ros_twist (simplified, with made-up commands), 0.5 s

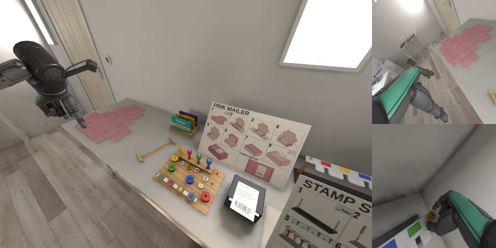R 454 -717 130, 1 0 -100, 15 -99 0, 19, tips 15 23 125, 15 71 126, 7 43 73, -10 41 64, -22 40 57. L 427 452 327, 1 0 -100, -42 -91 -1, 96, tips 15 12 123, 24 -106 124, 6 -107 125, -10 -40 66, -21 -39 59. Base. Head 9 31. Camera 122 14 569, 80 13 -58, 15 -99 -1

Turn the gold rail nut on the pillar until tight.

right_twist: {linear: {x: 0.000, y: -0.001, z: 0.003}, angular: {x: -0.02, y: 0.00, z: 1.35}}
right_gripper: {position: 0.019}
right_thumb: {thumb_x: 0.000, thumb_y: 0.000, thumb_z: 0.000}
right_index: {index_x: 0.001, index_y: -0.002, index_z: 0.000}
right_middle: {middle_x: 0.000, middle_y: 0.000, middle_z: 0.000}
right_ring: {ring_x: 0.000, ring_y: 0.000, ring_z: 0.004}
right_little: {little_x: 0.001, little_y: -0.002, little_z: 0.004}
left_twist: {linear: {x: 0.000, y: 0.000, z: 0.000}, angular: {x: 0.00, y: 0.00, z: 0.00}}
left_gripper: {position: 0.096}
left_thumb: {thumb_x: 0.000, thumb_y: 0.000, thumb_z: 0.000}
left_index: {index_x: 0.000, index_y: 0.000, index_z: 0.000}
left_middle: {middle_x: 0.000, middle_y: 0.000, middle_z: 0.000}
left_ring: {ring_x: 0.000, ring_y: 0.000, ring_z: 0.000}
left_little: {little_x: 0.000, little_y: 0.000, little_z: 0.000}
cmd_vel: {linear: {x: 0.000, y: 0.000}, angular: {z: 0.000}}
head: {pan: 0.00, tilt: 0.00}
